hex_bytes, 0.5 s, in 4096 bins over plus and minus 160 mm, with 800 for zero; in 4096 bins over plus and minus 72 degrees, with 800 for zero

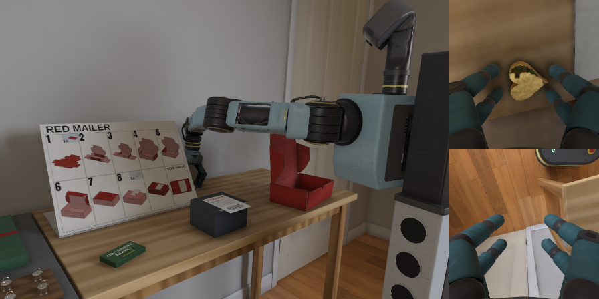R 605 220 1224, 0 100 0, -89 -1 -45, 48, tips 19 -32 131, 19 32 131, -19 31 131, -19 -32 131. L -126 342 1137, -7 100 -4, -89 -8 -45, 60, tips 19 38 131, 19 -38 131, -19 -38 131, -19 38 131. Base. Camera 361, 1 18 98, 100 -4 0

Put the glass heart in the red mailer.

8008008008008008009288008008008008008008008008008008008007FF80780780080080095D80079480080086080080086080080079A800800800800
